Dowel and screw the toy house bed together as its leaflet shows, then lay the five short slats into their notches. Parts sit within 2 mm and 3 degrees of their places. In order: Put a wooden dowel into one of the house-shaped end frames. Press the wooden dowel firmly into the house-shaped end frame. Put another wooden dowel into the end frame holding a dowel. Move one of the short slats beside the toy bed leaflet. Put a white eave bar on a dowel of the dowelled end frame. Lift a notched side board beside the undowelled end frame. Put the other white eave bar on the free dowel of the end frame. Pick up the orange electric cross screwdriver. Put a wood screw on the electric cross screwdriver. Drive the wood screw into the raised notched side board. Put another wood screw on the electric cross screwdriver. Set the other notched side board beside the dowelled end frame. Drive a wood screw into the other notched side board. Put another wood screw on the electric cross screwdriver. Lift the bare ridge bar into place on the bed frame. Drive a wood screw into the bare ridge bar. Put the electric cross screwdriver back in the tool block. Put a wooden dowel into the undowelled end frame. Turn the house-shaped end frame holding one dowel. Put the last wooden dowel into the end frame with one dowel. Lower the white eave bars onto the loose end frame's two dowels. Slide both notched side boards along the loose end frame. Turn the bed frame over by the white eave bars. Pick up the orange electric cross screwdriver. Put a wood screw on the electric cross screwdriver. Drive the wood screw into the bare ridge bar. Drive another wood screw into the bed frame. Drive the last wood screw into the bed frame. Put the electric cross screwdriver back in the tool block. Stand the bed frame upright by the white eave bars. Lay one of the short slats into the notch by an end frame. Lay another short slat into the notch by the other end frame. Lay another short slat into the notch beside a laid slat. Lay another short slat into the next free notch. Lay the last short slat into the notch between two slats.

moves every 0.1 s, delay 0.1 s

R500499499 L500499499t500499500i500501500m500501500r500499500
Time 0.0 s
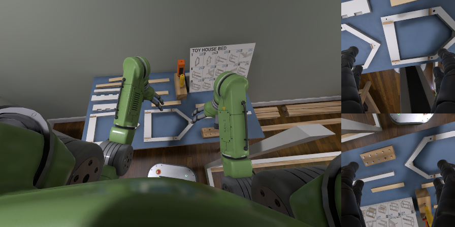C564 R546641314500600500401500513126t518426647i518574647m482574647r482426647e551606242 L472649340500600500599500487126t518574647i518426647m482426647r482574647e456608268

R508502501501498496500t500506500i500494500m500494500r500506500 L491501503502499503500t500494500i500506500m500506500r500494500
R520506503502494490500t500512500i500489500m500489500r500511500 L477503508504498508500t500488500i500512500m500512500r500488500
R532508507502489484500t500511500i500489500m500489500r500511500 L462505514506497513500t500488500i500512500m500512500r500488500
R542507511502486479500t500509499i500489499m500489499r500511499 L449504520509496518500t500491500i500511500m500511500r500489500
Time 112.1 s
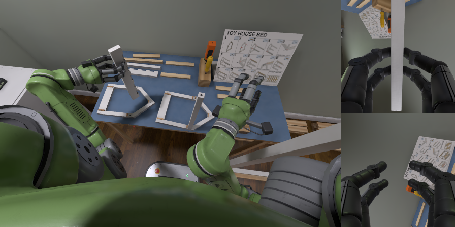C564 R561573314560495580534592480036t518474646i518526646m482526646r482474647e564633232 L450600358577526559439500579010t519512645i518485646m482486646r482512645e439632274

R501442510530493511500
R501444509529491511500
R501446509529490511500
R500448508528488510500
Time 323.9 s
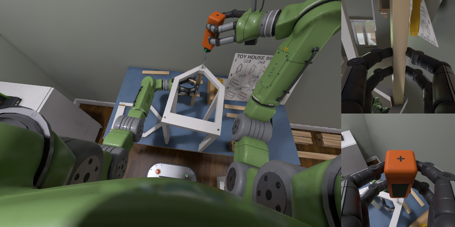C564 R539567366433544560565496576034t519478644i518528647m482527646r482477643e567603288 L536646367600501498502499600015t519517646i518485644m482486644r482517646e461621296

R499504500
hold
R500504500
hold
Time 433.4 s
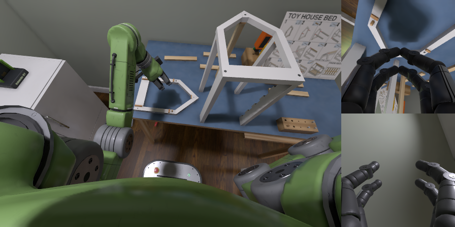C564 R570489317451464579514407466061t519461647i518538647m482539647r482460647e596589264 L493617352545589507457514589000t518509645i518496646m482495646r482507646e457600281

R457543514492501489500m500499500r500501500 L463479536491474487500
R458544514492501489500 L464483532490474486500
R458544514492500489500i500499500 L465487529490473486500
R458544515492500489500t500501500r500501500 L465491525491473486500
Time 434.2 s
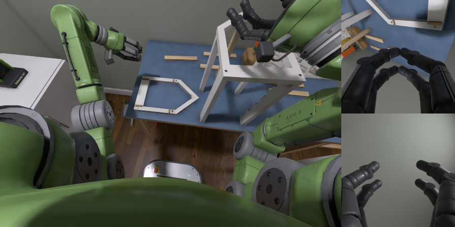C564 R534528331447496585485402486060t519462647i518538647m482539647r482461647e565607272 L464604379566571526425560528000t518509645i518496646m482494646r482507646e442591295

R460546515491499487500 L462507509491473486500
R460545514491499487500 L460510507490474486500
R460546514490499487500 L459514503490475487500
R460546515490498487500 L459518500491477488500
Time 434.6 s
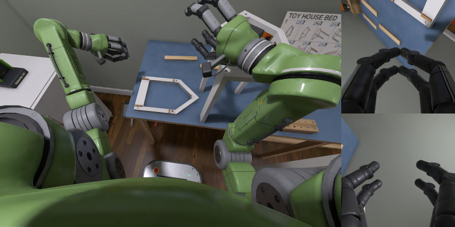C564 R517549338448517584467406498060t519462647i518538647m482539647r482462647e550614270 L447606384566562542436576489000t518509645i518496646m482494646r482507646e436594292

R461546515490497486500 L462519497493481491500
R462546514490497486500 L468518495495485493500
R462546514489497486500e490501499 L480512495497491496500e496511494
R463547514489497485500 L493504497
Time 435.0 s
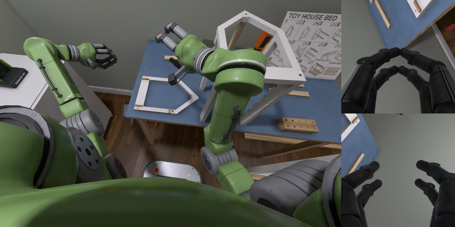C564 R497572345452542577446417512060t519462647i518538647m482539647r482462647e539616268 L429615384561557554457582462000t518509645i518496646m482494646r482507646e432599287

R464547514488496484500 L500500498500499500500
R464547514487495484500
R464548514485494483500
R465549514484493482500
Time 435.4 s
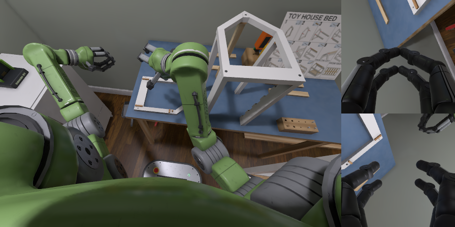C564 R481595352461567563427436522060t519462647i518538647m482539647r482462647e531612273 L428616384560557555458582461000t518509645i518496646m482494646r482507646e432600287

R467549514482491482500 Lm500504498
R469548513480490481500 Lt500498500r500496498
R475545512479489481500
R480541510479489481500
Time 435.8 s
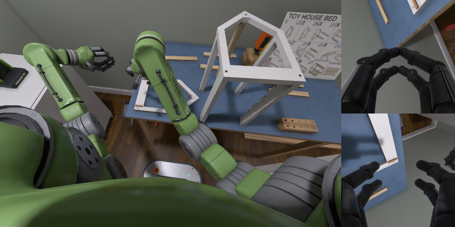C564 R468617357477590537409467525060t519462647i518538647m482539647r482462647e519601284 L428616384560557555458582461000t518509645i518496646m482495646r482507646e432600287

R487534507479489483500 Li500505498
R493527504480490486500
R498524502485493491500
R501524501492496496500 Lr500497499
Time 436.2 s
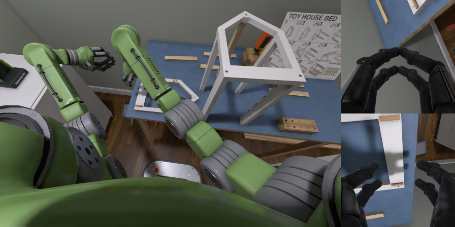C564 R463631359496600508401495516060t519462647i518538647m482539647r482462647e511589294 L429616383560557555458582461000t518509646i518496647m482495646r482507646e433600287

R503517500497498499500
Lm500503499
R501499499
hold
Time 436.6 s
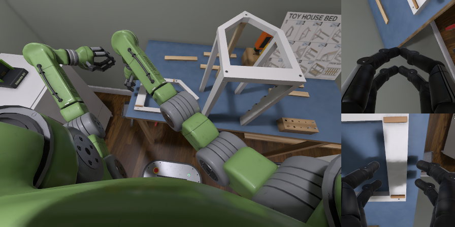C564 R463638359500600500401500512060t519462647i518538647m482539647r482462647e509588298 L429616383561557555458582461000t518509646i518496647m482494646r482508646e432600287

hold
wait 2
R503499499 L502499499
hold
R502499499
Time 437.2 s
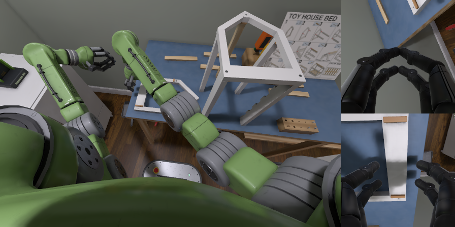C564 R463638359500600500401500512060t519462647i518538647m482539647r482462647e509588298 L429616383561557555458582461000t518509646i518496647m482494646r482507646e433600287

hold
hold
R501508499
R502517499
R502520499
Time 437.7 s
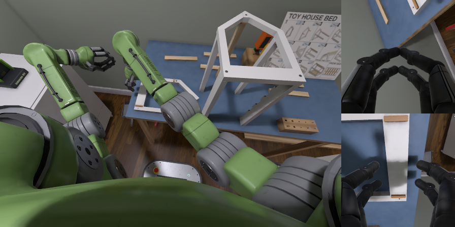C564 R463640359500600500401500513060t519462647i518538647m482539647r482462647e509589298 L429616383561557555458582461000t518509646i518496647m482494646r482507646e433600287

R501518500
R501515499 Li500504498
R501511499
R501506499 Lr500496499
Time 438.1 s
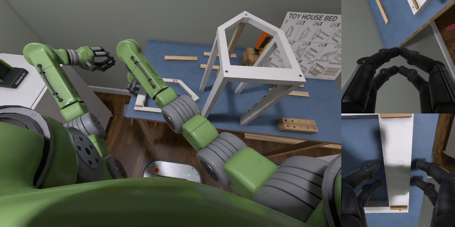C564 R464648359500600500401500512060t519462647i518538647m482539647r482462647e510593297 L429616383561557555458582461000t518509646i518496647m482494646r482507646e433600287

Re500511500
hold
Rt500503500i500497500m500497500r500503500 Lt500499499m500504498r500496498
Rt500508500i500492500m500492500r500508500
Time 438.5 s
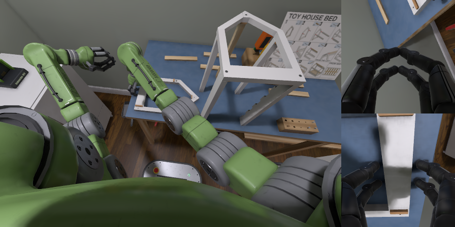C564 R464650359500600500401500512060t519462647i518538647m482539647r482462647e510595297 L429616383561557555458582461000t518509646i518496647m482494646r482507646e433600287

Rt500512500i500488500m500488500r500512500
Rt500512500i500488500m500488500r500512500 Lt500499500
Rt500505499i500493499m500493499r500507499
Rt500518494i500474491m500475491r500525491
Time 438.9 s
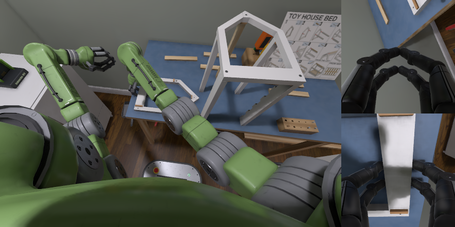C564 R464650359500600500401500512041t519472647i518529647m482529647r482471647e510595297 L429616383561557555458582461000t518509645i518496647m482494646r482507646e433600287

Rt500533484i500454475m500455476r500545476
Rt500542476i500444462m500445463r500555463 Li500505498
Rt500541477i500445463m500446464r500554464 Lr500497499
Rr500553465
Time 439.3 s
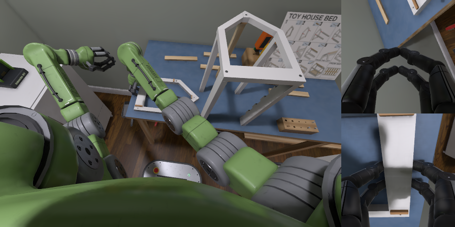C564 R464650359500600500401500512038t519474646i518527646m482527646r482473646e510595297 L429616383561557555458582461000t518509646i518496647m482494646r482507646e433600287

hold
Rt500539478
Lm500503499
hold
hold
hold
R501498498
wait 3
R501482499
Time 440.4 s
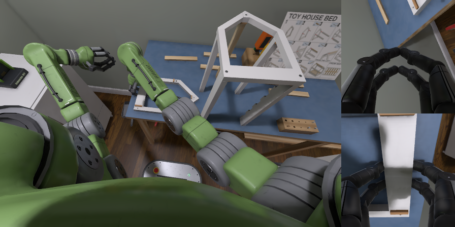C564 R464650359500600500401500512037t519474645i518527646m482527646r482474646e510595297 L429616383561557555458582461000t518509646i518496647m482494646r482507646e433600287

R500465501501497500500
R496452510502490502500
R492447517502482503500
R495450519503477503500
